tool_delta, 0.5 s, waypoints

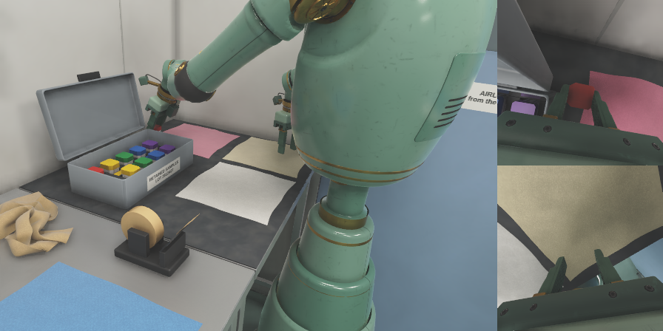R 158 394 1006, 0 100 0, 72 0 69, 49. L -277 385 1067, -39 91 17, 39 -1 92, 37. Base. Camera 455, 4 42 91, 100 -9 0

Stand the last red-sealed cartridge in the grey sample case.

R500500500500500500500 L510488423501500500495 B500500500
